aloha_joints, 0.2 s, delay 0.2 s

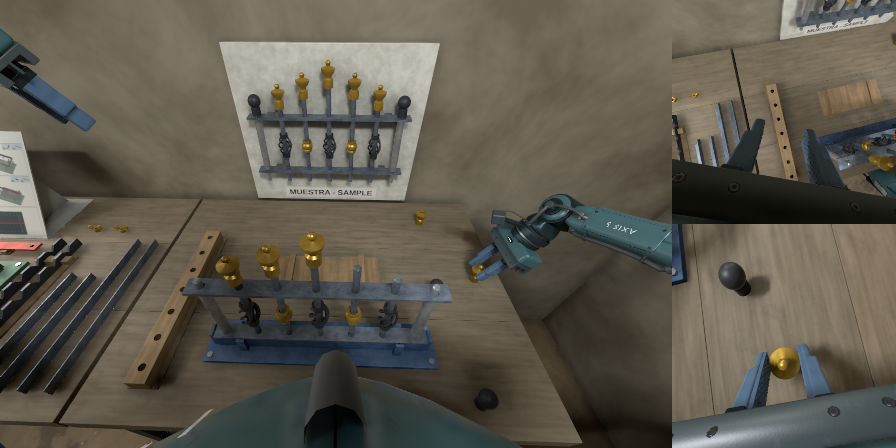R joints 71 56 -94 65 -61 65 -92, 505 -353 44, 1 47 -88, 100 -2 0, 32. L joints 123 70 -94 93 -77 91 -1, 487 375 424, 39 -18 -90, -45 -89 -1, 44. Torso joints 434. Base. Head 0 43. Camera 112 0 566, 73 0 -69, 0 -100 0
[2.146, 1.217, -1.642, 1.621, -1.338, 1.581, -0.018, 0.40, 1.232, 0.983, -1.641, 1.136, -1.065, 1.136, -1.607, 0.29, 0.434, 0.000, 0.000, 0.000, -0.002, 0.755]

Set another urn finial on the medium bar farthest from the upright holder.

[2.146, 1.218, -1.642, 1.622, -1.337, 1.581, -0.018, 0.40, 1.298, 1.041, -1.634, 1.253, -1.097, 1.170, -1.516, 0.00, 0.434, 0.000, 0.000, 0.000, -0.001, 0.755]
